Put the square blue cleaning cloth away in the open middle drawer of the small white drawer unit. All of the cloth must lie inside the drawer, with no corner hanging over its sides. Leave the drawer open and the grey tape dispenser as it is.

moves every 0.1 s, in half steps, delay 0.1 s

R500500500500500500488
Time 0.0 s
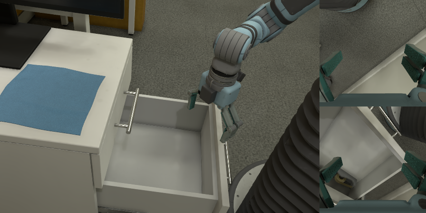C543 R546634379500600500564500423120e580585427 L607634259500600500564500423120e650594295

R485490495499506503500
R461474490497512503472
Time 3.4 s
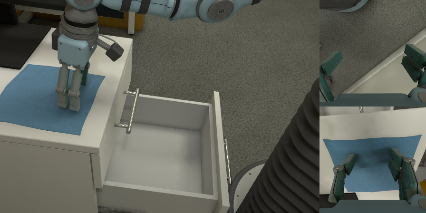C543 R465606369486599500484498401071e531552383 L606634259500600500564500423120e650594295

R500504500
R500504500
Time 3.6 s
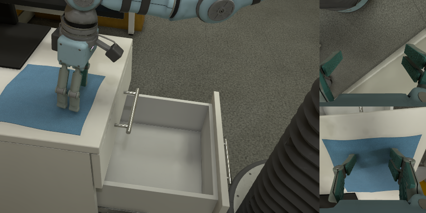C543 R465607369486599500484498401071e531552383 L606634259500600500564500423120e650594295

R500504500
R500506500
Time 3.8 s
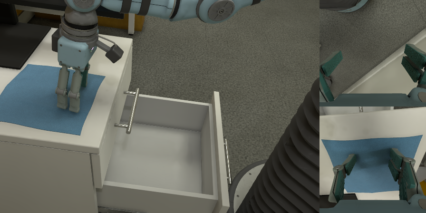C543 R465607369486599500484498401071e531552383 L606634259500600500564500423120e650594295

R500506500
R500504500
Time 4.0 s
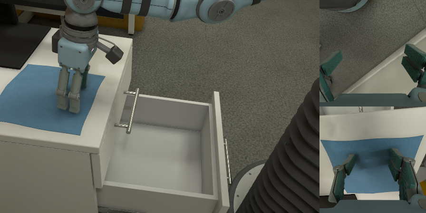C543 R465608369486599500484498401071e532552383 L606634259500600500564500423120e650594295

R500504500
R502506499
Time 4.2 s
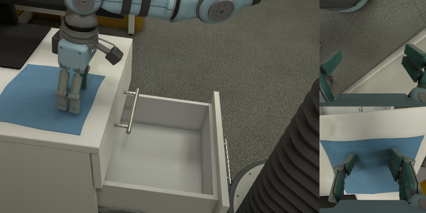C543 R465608369486599500484498401071e531552383 L606634259500600500564500423120e650594295

R502504499
R500504500
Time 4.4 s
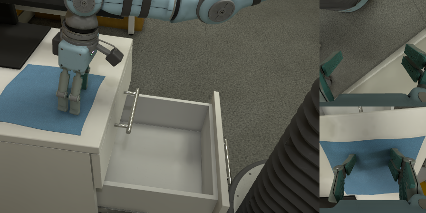C543 R465609369486599500484498401071e532553383 L606634259500600500564500423120e650594295

R500506500500502500490
R500504500500504500500
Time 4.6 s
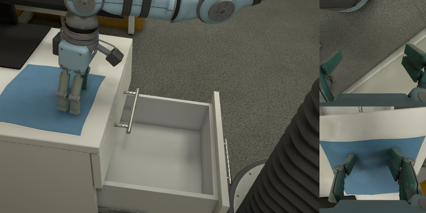C543 R465609369486599500484498401071e532552383 L607634259500600500564500423120e650594295

R501504502500504500490
R499506503500506500490
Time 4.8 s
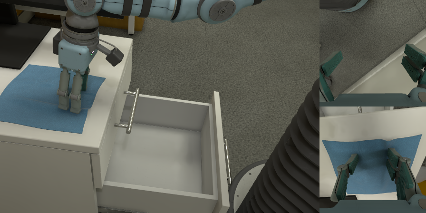C543 R465609369486599500482497402059e532553383 L607634259500600500564500423120e650594295

R499506503499508498490
R501508502499510498490
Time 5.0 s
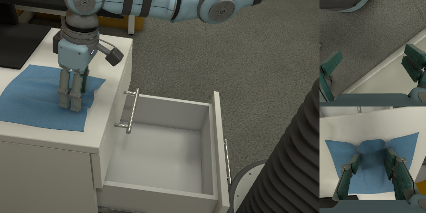C543 R465608369486599500480497402049e532553383 L607634259500600500564500423120e650594295

R501508502500512500490
R502508504498512501490
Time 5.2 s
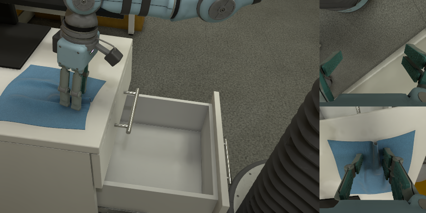C543 R465608369486599500475496403039e531552383 L607634259500600500564500423120e650594295

R502508504498514501490
R500508504497518499490
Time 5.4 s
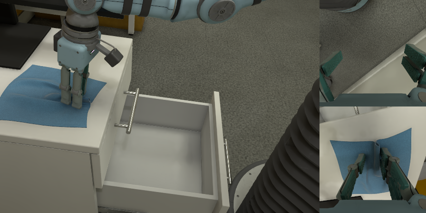C543 R465608369486599500470495405029e532553384 L607634259500600500564500423120e650594295

R500508504497520499490
R502508504498520501490
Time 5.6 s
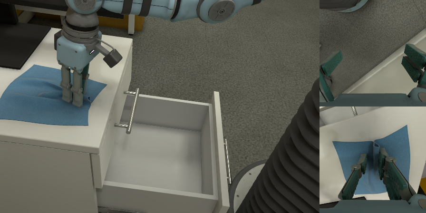C543 R465608370486599499464495407020e532553384 L607634259500600500564500423120e650594295

R502508504498518501490
R503506503500512500494
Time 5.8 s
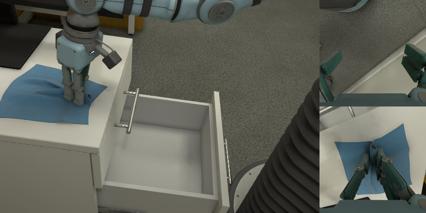C543 R466609370486599500458494410010e532553384 L607634259500600500564500423120e650594295

R505506502
R503506503500500500495
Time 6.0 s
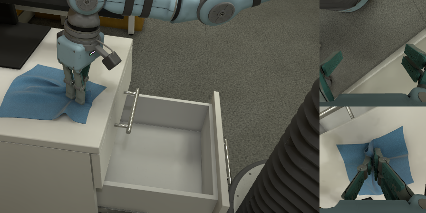C543 R466609370486599500454493411004e532554385 L607634259500600500564500423120e650594295

hold
R501506502
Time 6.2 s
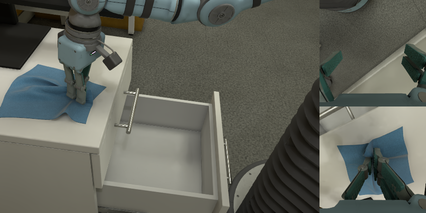C543 R466609370486599500455493411002e532555385 L607634259500600500564500423120e650594295

hold
R501498502500500500500
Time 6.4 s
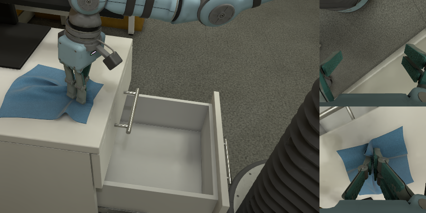C543 R466609370486599500455493411002e532555385 L607634259500600500564500423120e650594295

R511478506496500500500
R524454510490496502500
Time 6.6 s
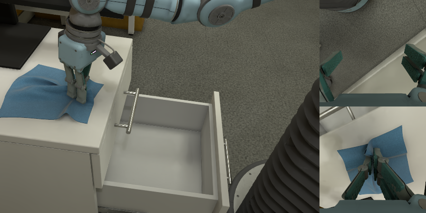C543 R467608370485599499455493411002e533555385 L606634259500600500564500423120e650594295

R541430515486492502500
R553418519480488498500
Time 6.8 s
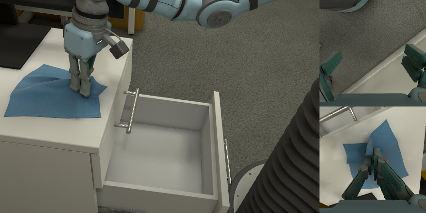C543 R471599372483598493458486411002e535560395 L606634259500600500564500423120e650594295

R561416522476480495500
R569422525475476491500
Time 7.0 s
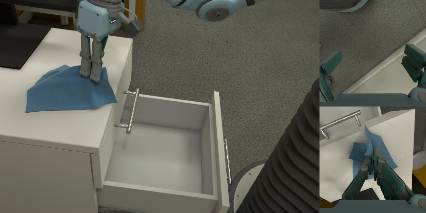C543 R476592373483598486462481410002e536560401 L607634259500600500564500423120e650594295

R581438527477472486500
R593450524483470479500
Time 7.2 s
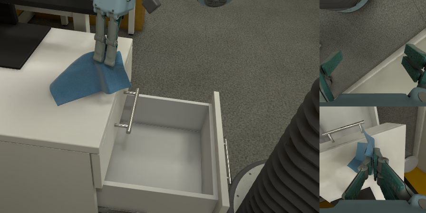C543 R484584376487596477470474408002e537557412 L606634259500600500564500423120e650594295

R595470521490472472500
R592486518496474469500
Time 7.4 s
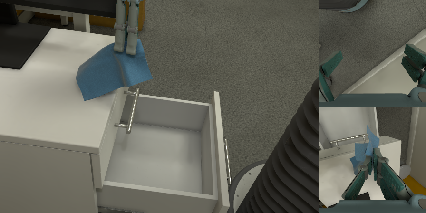C543 R496579379500596471479472406002e541550428 L607634259500600500564500423120e650594295

R580498514502478473500
R562504513506484478500
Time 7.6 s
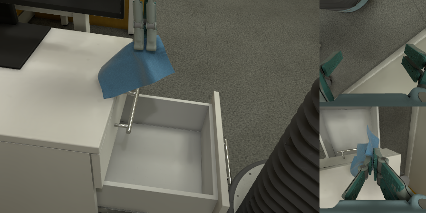C543 R503579381508595471483473405002e542548430 L607634259500600500564500423120e650594295

R536504509505490485500
hold
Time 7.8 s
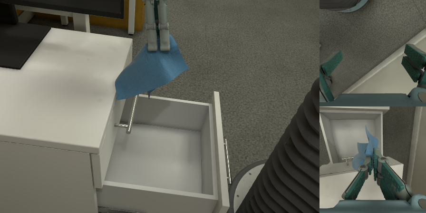C543 R509579382516595474486476404002e543547432 L606634259500600500564500423120e650594295

hold
hold
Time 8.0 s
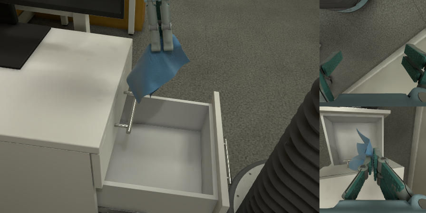C543 R510579382518595475487477404002e543547432 L606634259500600500564500423120e650594295

R515532500504498500500
R530564500509496501500
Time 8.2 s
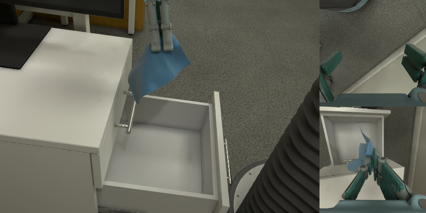C543 R511583382518595476487478403002e543548433 L606634259500600500564500423120e650594295

R538580502511494500500
R542590502513494499500
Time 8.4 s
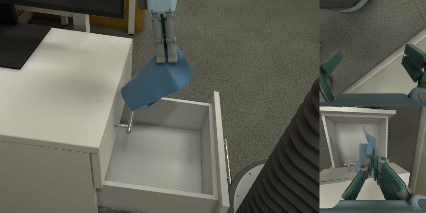C543 R514589382518596480489481402002e545549434 L606634259500600500564500423120e650594295

R542590502512496502500
R541590500510496504500
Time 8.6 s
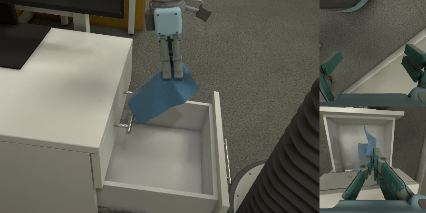C543 R519599382519597484491486401002e547553434 L606634259500600500564500423120e650594295

R541592500507496506500
R539594501506498508500
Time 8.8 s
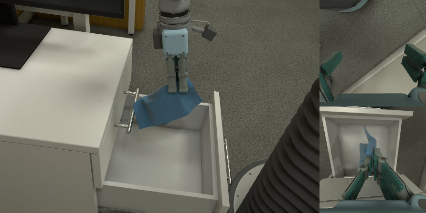C543 R523610382517598488492489401002e551559435 L606634259500600500564500423120e650594295

R537594500505500511500
R532594499504500514500
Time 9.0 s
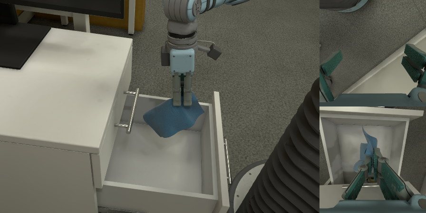C543 R527621382514598490493491401002e556565435 L606634259500600500564500423120e650594295

R525596503503500516500
R514596507501502519500
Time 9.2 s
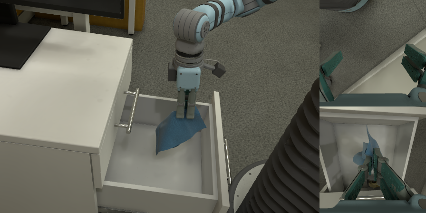C543 R531631382509599491494491401002e563572434 L606634259500600500564500423120e650594295

R494596518502502525500
R475590528503502527500
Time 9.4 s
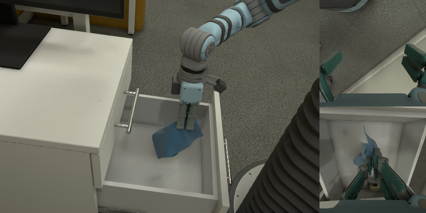C543 R532643384502600491493491401002e570578432 L606634259500600500564500423120e650594295

R456578536503504529500
R443572539506504530500
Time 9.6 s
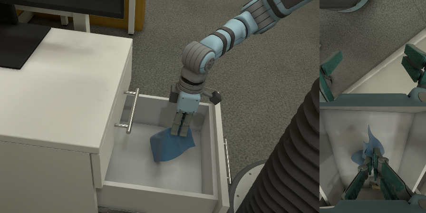C543 R527655388490599492493491401002e577582430 L607634259500600500564500423120e650594295

R442572537507504527500
R446578536506504526500
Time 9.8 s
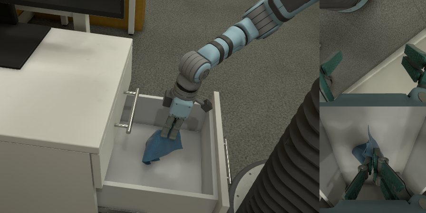C543 R520663392481598494492493401002e578585427 L606634259500600500564500423120e650594295

R455574528506504524500
R467566520504502520500
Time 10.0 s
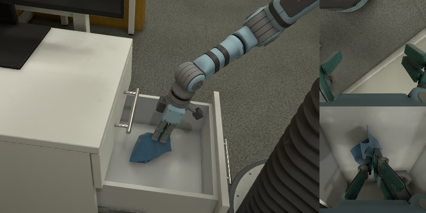C543 R516670395475597496492493401002e578586424 L606634259500600500564500423120e650594295

R478552514504502514500
R484534509502502510500
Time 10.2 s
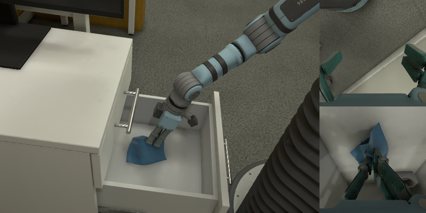C543 R513677397469595497492494401002e578589419 L606634259500600500564500423120e650594295

R492518506502502506500
R496504502
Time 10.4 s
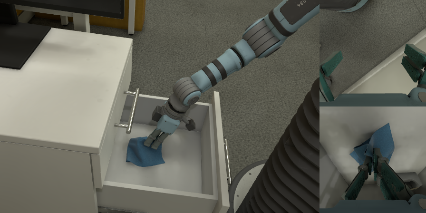C543 R512681397466594498491494401002e577590415 L606634259500600500564500423120e650594295

hold
hold
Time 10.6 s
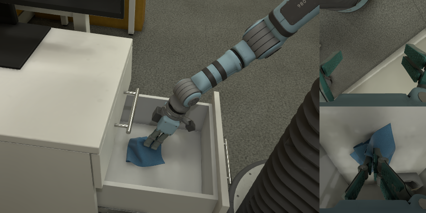C543 R512681397466594498491495401002e577590415 L606634259500600500564500423120e650594295

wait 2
R498500501500500500526
hold
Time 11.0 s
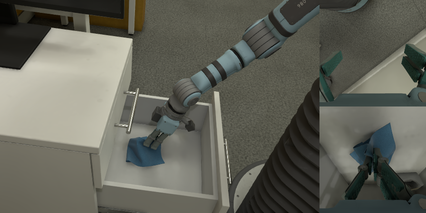C543 R512681397466594498491495401002e577590415 L606634259500600500564500423120e650594295

hold
hold
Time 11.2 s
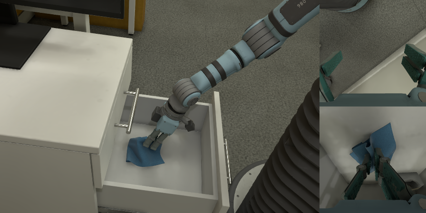C543 R512681397466594498491495401013e576590415 L606634259500600500564500423120e650594295

hold
hold
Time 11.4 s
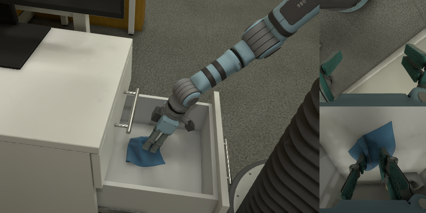C543 R512681397466594498491495401028e576590415 L606634259500600500564500423120e650594295

R500498500500500500522
R500494500
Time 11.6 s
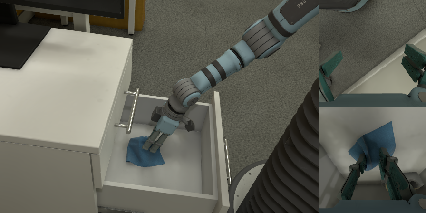C543 R512680397466594498491495401032e576590415 L606634259500600500564500423120e650594295

R502478499
R506454500502498499500
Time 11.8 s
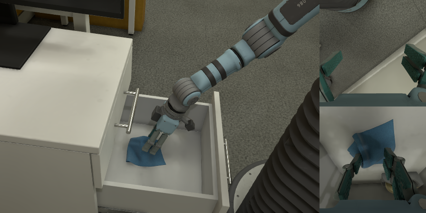C543 R512679397466594498491495401050e577590415 L606634259500600500564500423120e650594295

R511430500504498498500
R517410499504498498500
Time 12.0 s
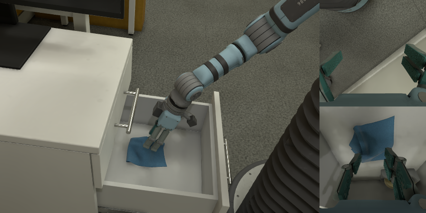C543 R513673397466594499491496400050e578589419 L606634259500600500564500423120e650594295

R525400498506498498500
R531398496506498498500
